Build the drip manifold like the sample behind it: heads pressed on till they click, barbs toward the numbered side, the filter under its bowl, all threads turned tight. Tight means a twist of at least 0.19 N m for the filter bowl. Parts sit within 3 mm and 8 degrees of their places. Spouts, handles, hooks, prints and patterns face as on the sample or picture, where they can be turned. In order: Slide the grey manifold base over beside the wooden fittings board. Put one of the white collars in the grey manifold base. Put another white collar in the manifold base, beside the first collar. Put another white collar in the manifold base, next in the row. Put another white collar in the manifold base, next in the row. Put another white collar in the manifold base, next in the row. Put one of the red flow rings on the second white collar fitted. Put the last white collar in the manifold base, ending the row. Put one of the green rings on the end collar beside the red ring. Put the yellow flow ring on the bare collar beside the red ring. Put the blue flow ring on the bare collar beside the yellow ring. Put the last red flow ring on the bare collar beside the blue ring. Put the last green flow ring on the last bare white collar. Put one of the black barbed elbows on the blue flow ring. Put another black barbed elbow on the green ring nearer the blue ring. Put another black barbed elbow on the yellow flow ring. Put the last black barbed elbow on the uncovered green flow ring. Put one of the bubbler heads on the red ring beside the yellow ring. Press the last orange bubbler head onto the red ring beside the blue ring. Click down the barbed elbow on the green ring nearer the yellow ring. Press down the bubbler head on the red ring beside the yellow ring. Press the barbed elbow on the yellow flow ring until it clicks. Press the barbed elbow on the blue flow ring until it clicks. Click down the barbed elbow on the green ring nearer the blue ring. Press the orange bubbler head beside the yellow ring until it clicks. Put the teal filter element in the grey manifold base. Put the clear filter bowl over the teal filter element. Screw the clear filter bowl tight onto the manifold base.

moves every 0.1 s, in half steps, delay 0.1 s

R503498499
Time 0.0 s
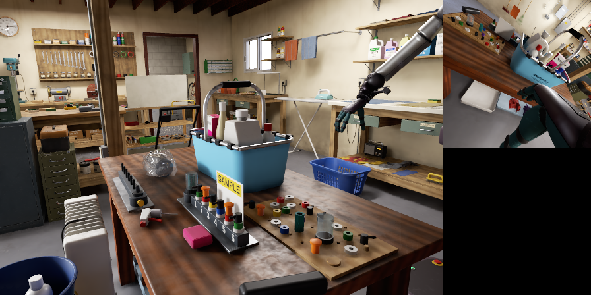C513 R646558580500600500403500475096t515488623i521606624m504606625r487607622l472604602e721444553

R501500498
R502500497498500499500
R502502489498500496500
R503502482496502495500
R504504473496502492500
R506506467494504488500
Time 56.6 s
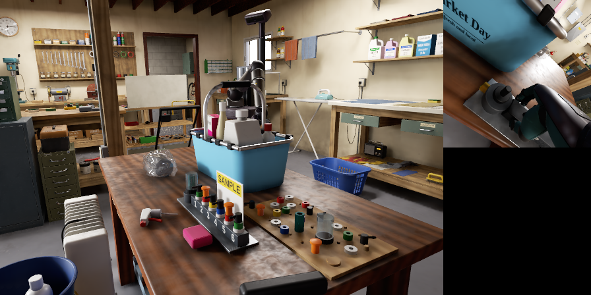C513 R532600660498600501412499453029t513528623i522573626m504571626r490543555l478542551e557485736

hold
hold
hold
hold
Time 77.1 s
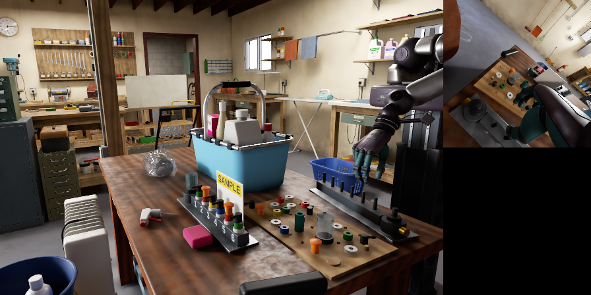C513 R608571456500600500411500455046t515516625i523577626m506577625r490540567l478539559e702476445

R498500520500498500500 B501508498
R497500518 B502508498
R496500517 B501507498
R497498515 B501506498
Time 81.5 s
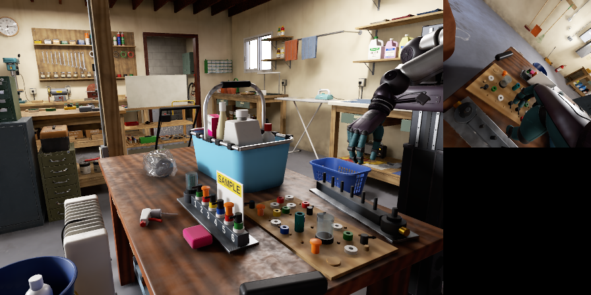C513 R603558459500600504411502455046t515516625i523577626m506577625r490540567l478539559e691459438

R462548527507502497500e397484494
R460550526507502497500e387482502
R459552528505502496500e381482508
R456552528505502496500e374482517
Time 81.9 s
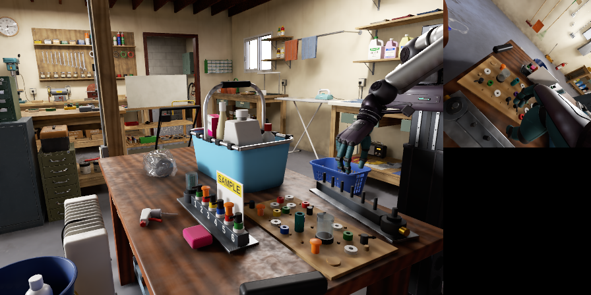C513 R596567463502600508410506456046t515516625i523577626m506577625r490540567l478539559e674457437

R455552527503504495500e370482527
R453550526e365480538
R451546525502504497500e367480549
R450540524499506497500e369478560
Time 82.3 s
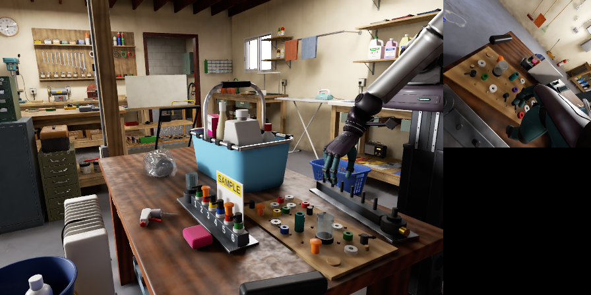C513 R590575467505599510410509457046t515516625i523577626m506577625r490540567l478539559e651454440

R446534521498506499500e375478569
R443528519497508501500e377480580
R439522518496508499500e387480587
R433514519494508501500e394480594
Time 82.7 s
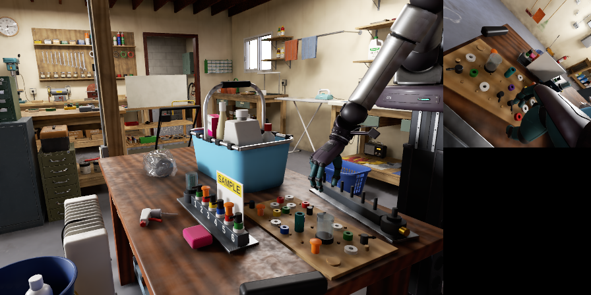C513 R580583470507599510409510461046t515516625i523577626m506577625r490540567l478539559e629451451

R430506520494508501500e405482599
R429498522495508504500e415482602
R426492522495508504500e427482603
R427486525494508505500e437484602
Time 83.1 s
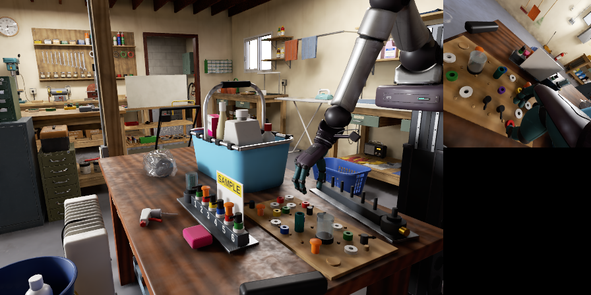C513 R568585473506600507407509465046t515516625i523577626m506577625r490540567l478539559e612447468

R427482528494508505500e446486599
R432478528494508505500e455488593
R436476529495506504500e465488585
R444476529495506504500e474490577
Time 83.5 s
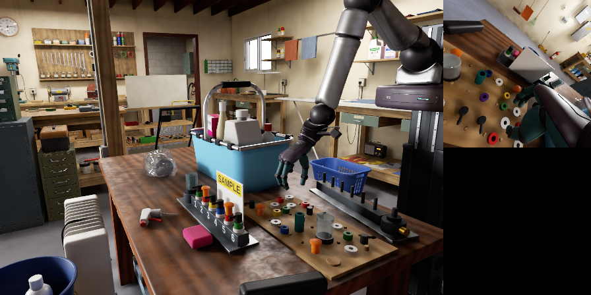C513 R555582477504600504405505469046t515516625i523577626m506577625r490540567l478539559e603445485

R449476528497506505500e478492570
R459478525497504505500e483496556
R466480521497504505500e489496544
R477486516e493498532
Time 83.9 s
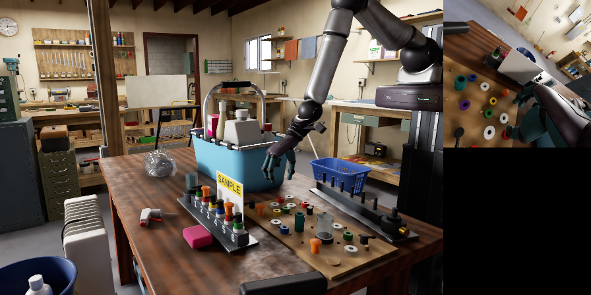C513 R546578482501600501404502472046t515516625i523577626m506577625r490540567l478539559e599443497

R485490511
hold
hold
hold
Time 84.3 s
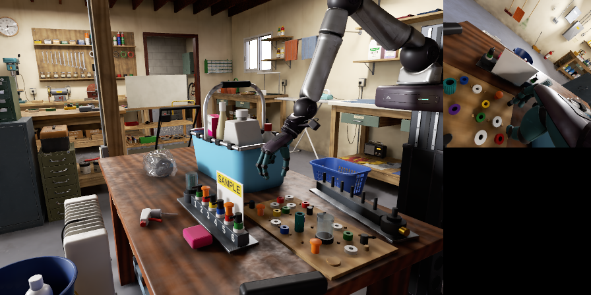C513 R542577484500600500404500474046t515516625i523577626m506577625r490540567l478539559e598442501

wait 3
R503500499
hold
hold
R502498501
hold
hold
R502496501t501506499i500497499m500497499r500500499
R502494501t502526494i499487498m500487497r500500497l500501499
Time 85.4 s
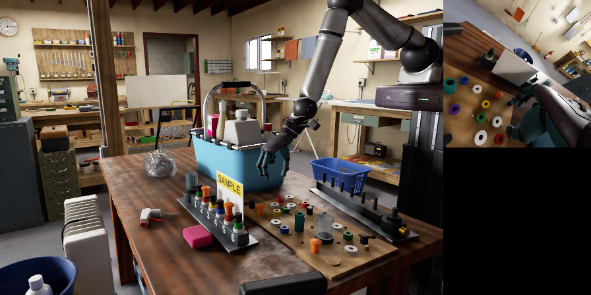C513 R542577483500600500404500474046t515516625i523577626m506577625r490540567l478539559e598442501

R502492501t501510499i500495500m500495499r500500499l500501500
R502492501t502527491i499485497m500486496r500500498l501501499
Rt499488503i501504501m500505502r500500501l501500501
Rm500506502
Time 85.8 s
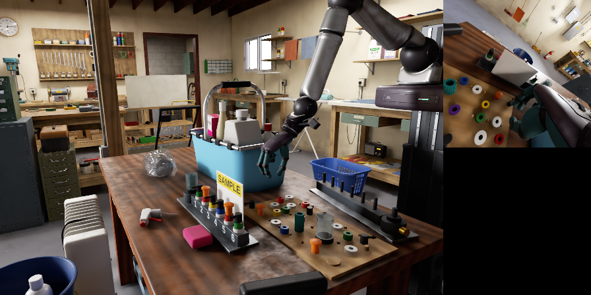C513 R542576483500600500404500474016t516536621i523567624m506567623r490540565l478540559e598441501

R502500501
R502506501r500500501
R502510501
R502512501
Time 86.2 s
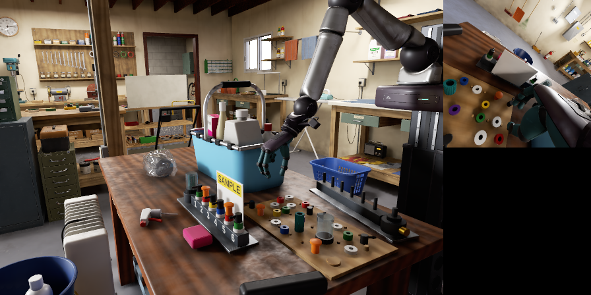C513 R542576483500600500404500474036t515522625i524572625m506572625r490540566l479539559e598442501

R502510501
R502506501
hold
R502500501
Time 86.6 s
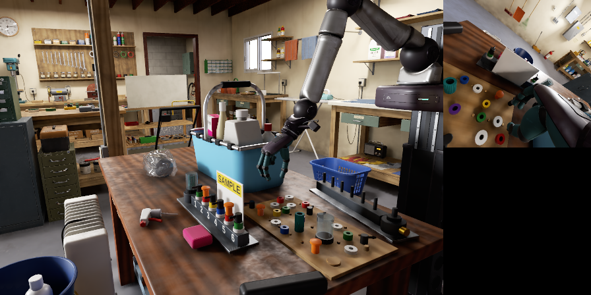C513 R542578483500600500404500474037t515521625i524572625m506573625r490540566l479539559e597443501

hold
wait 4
R502508501
R502518501
R503534502499500502500
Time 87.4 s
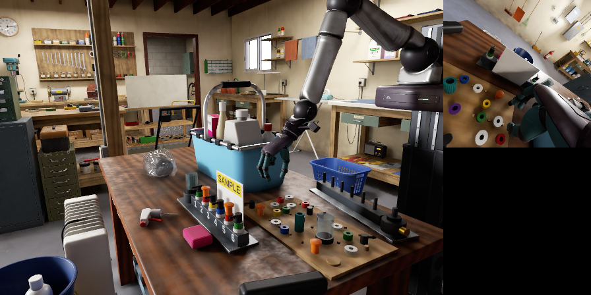C513 R542579483500600500404500474037t515521625i524572625m506573625r490540566l479539559e597444501

R505546503
R504556505
R502560504501500503500
R503562502
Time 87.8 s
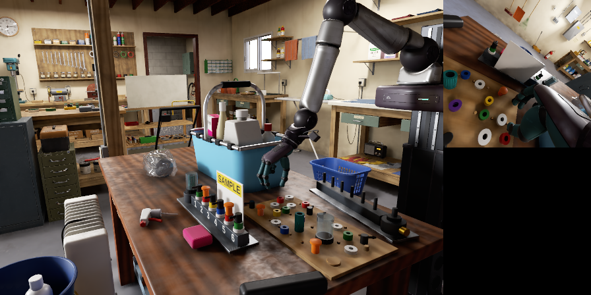C513 R543587484500600500404500474037t515521625i524572625m506573625r490540566l479539559e594450500

R502562501
R502558501
R502550501
R502538501
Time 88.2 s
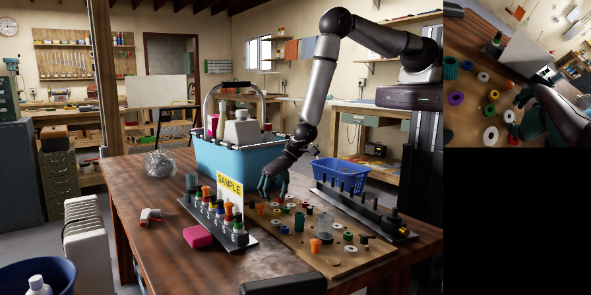C513 R543597484499600500404499473037t515521625i524572625m506573625r490540566l479539559e591460499

R502528501
R502518501
R502510501
R502506501
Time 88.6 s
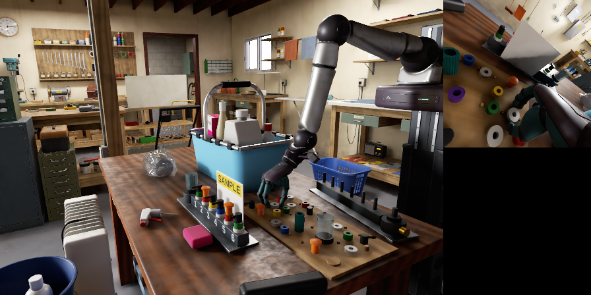C513 R543602484499600500404499474037t515521625i524572625m506573625r490540566l479539559e590465498

R502508501
hold
R503510502
hold
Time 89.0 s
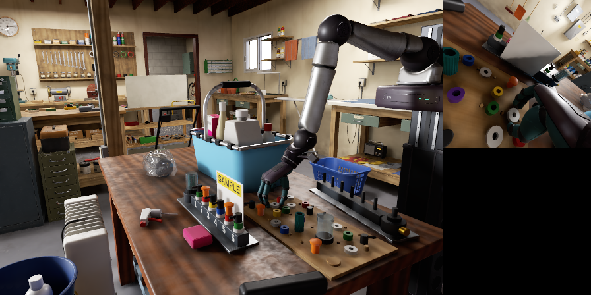C513 R542602484499600500404499473038t515520624i524572625m506573625r490540566l479539559e590465498

hold
R503508502t500507500i500495500m500495500
R502504501499500502500
R500504500i500495500m500495500
R497502501t500507500i500495500m500495500
Rt500508499i500495500m500495500
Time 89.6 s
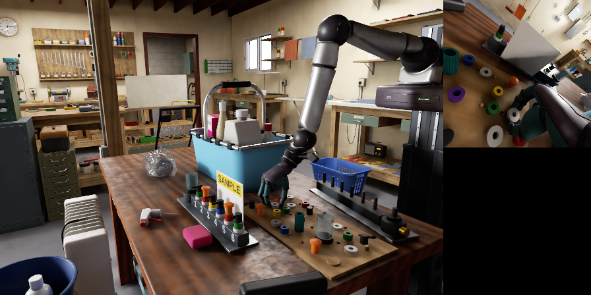C513 R542602484500600500404500473032t515521625i524568625m506568625r490540566l479539559e590465498

Ri500495500m500495500
R500498500t500510499i500495500m500495500
R500492500i500495500m500495500
R503474499t501505499i500498499m500499499
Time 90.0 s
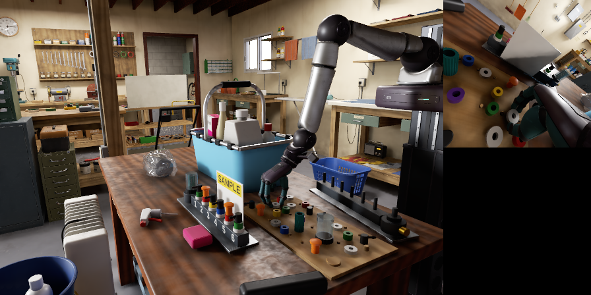C513 R542602484500600500404500473027t515521625i524562626m506562625r490540566l479539559e590465499

R508450498t501509498i499495498m500496498r500500499l500500499
R523424494500496500500t502514497i499493498m500494497r500500497l500500497
R539408486500490500500t501516496i498492498m500493497
R563402475500486500500r500500497l501500497
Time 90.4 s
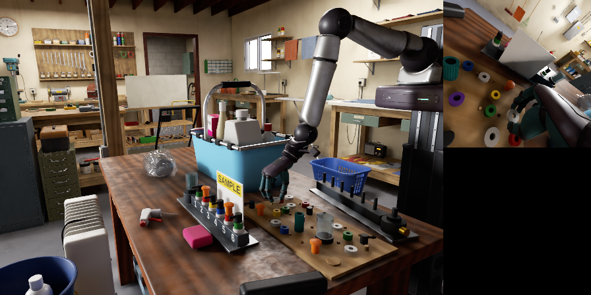C513 R543595483499600500404499473024t515523625i524562626m506562625r490540565l479539558e592459498

R583406467501480498500r500500497
R602418461501478498500i499492497r500500497l501501498
R612432458499474497500r500500497l500500498
R618448455499474497500
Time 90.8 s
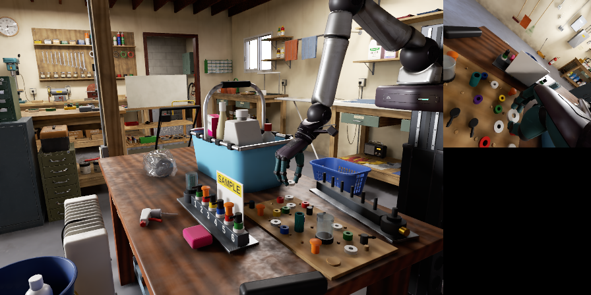C513 R556579478499600500407499463023t515524625i524562626m507562625r490540561l479540555e599442497

R622462453499472497500r500501497l500500498
R626478451501470498500
R629490450500470500500
R629496450500472500500r499501499l500501499
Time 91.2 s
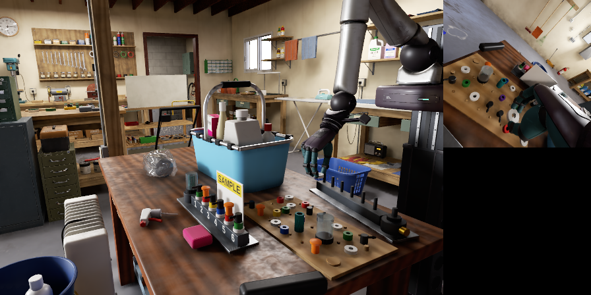C513 R576572470500600500414500449023t515524625i524562625m507562625r490541558l479540553e606433493

R627498454498472499500
R617498457498474499500
R607500462498476499500r500501499l500501499
R588500468500480500500
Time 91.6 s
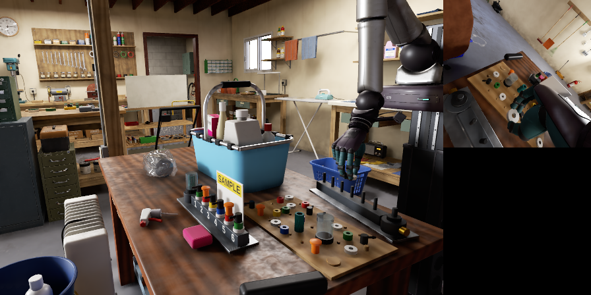C513 R598571461500600500424500435023t515524625i524562625m507562625r490541557l478541552e611432484

R570500476500484500500
R549500482500488500500
R531500490
R515506496
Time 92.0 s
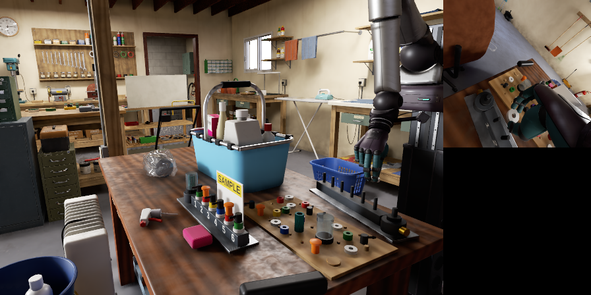C513 R611571456500600500431500428023t515524625i524562625m507562625r490542556l478542551e615433477

R507512500
R502520501
R501522503
R501518503
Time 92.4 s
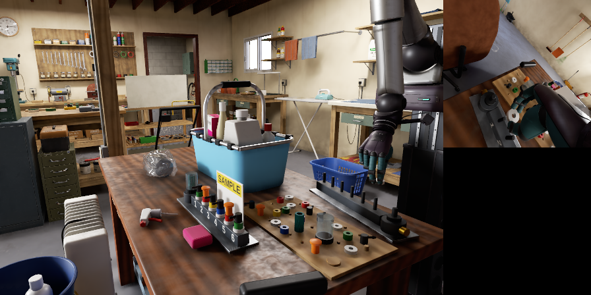C513 R613573456500600500432500427023t515524625i524562625m507562625r490542556l478542551e615435475

R501510503
hold
hold
hold
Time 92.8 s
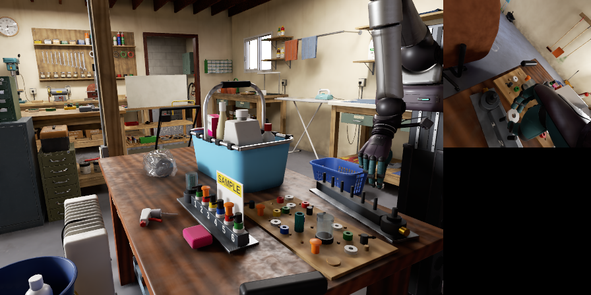C513 R613576456500600500432500427023t515524625i524562625m507562625r490542556l478542551e613438474

hold
hold
hold
hold
R499498504
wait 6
R502500501
hold
hold
hold
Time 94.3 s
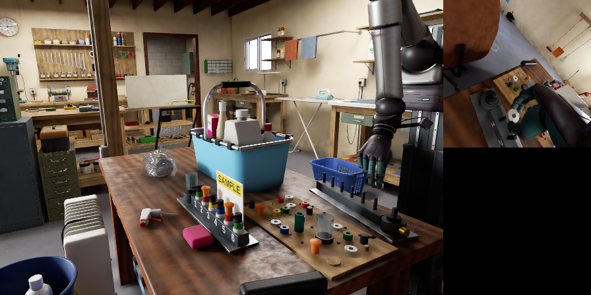C513 R612576456500600500432500427023t515524625i524562625m507562625r490542556l478542551e613438474

R499508502
R499518502
R497530501
R497536501
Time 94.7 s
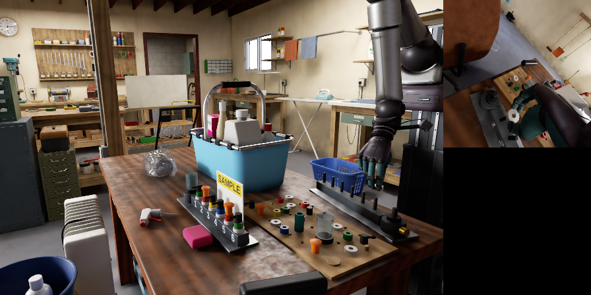C513 R612578456500600500432500427023t515524625i524562625m507562625r490542556l478542551e612440474

R499534502
R499528502
R501522503
R501520503
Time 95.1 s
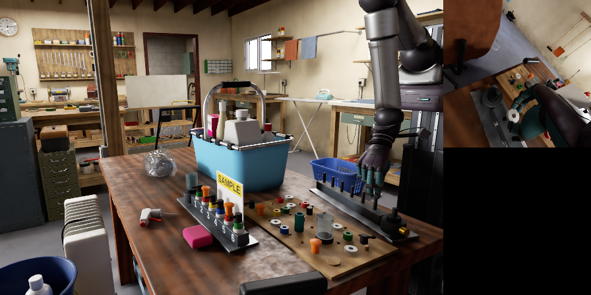C513 R612584455500600500432500427023t515524625i524562625m507562625r490542556l478542551e610446472

R501524503t502515497r500501499
R501530503
R502534504
R502536501
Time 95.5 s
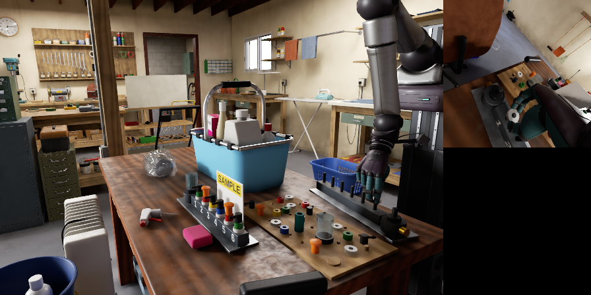C513 R612588455500600500432500427023t515524625i524562625m507561625r490543556l478542551e608451471

R502532501
R502526501
hold
R502506504
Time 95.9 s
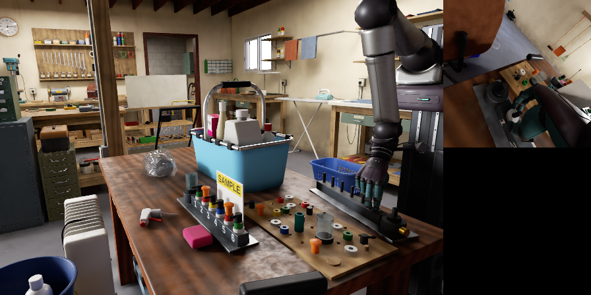C513 R612594455500600500432500427023t515524625i524562625m507561625r490543556l478542551e607457469

hold
hold
R501500503t500507499i499496499m500497499
R501498503t500499500i500499500m500499500
Rt500498500i500502500m500502500
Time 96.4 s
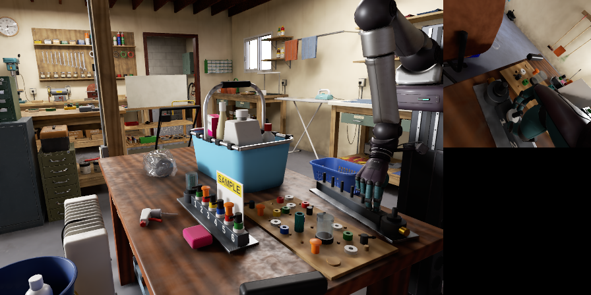C513 R612594455500600500432500427024t515523625i524562625m507561625r490543556l478542551e606458469

Rt500496500i500504500m500504500
R502494504t500494500i500511500m500511500r500499502l500499501
R501486503t500496499r500498506l501497503
R499468502t500501499i500506500r500499504l501498505
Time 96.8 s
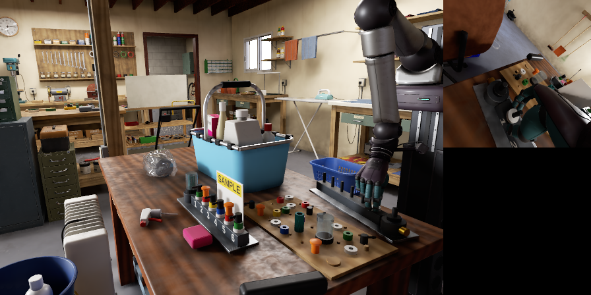C513 R612593456500600500432500427037t515518625i524570626m507569625r490542557l478541551e606458469

R494452501r500497504
R480440501500502500500t500503500r500499505l500500502
R463438501500504500500l500500502
R435448499500510500500r500501503
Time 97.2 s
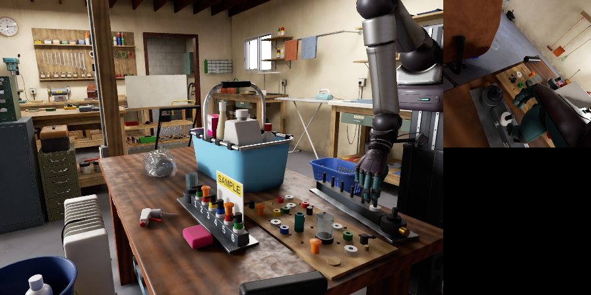C513 R610586455500600500431500427038t515520624i524573626m507573625r490539563l478539556e608450471

R411462499500512500500l500500502
R390478497500516500500r500500501
R377488498500518500500l500500502
R370494498500518500500
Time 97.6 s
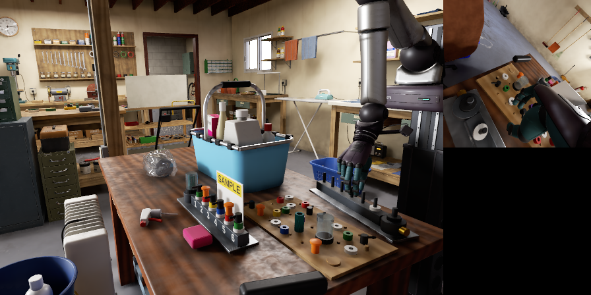C513 R595580455500600500426500433038t515521624i524573626m507573625r490540566l478539558e609441478

R365496499500518500500l501500501
R365498499500520500500
R366498497500520500500
R369498497499520502500
